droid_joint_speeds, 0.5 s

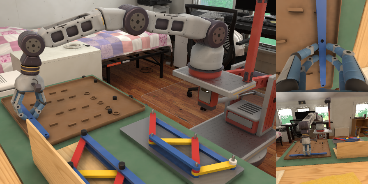R joints 8 72 31 2 66 -9, 1144 -116 23, 19 0 -98, 98 0 19, 19, tips 18 -17 147, 18 18 147, -18 18 147, -18 -16 147. Torso joints 291. Base. Camera 1381 802 508, -57 -71 -42, -78 62 1

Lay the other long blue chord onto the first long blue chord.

[0.00, 0.00, 0.00, 0.00, 0.00, 0.00, 1.00, 0.000, 0.021, -0.008, 0.000, -0.032, -0.013, 0.000, -0.030, -0.012, 0.000, 0.026, -0.014, 0.000, 0.000, 0.000, 0.000]
